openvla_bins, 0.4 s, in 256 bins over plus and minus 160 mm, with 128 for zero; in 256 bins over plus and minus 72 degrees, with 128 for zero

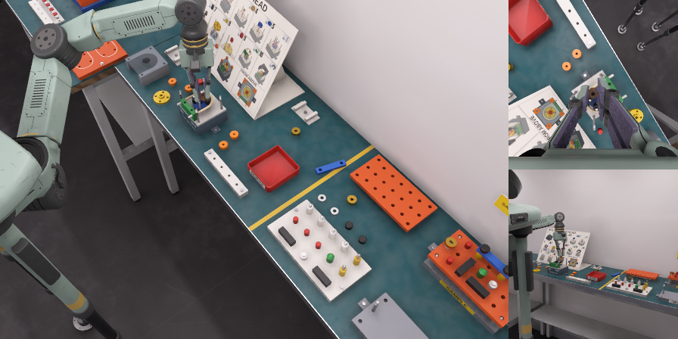R -142 -211 1347, 3 72 69, -100 5 0, 14. Base. Camera 1144, -3 -56 -83

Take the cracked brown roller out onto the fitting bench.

184 163 106 129 151 162 17 128 128 128
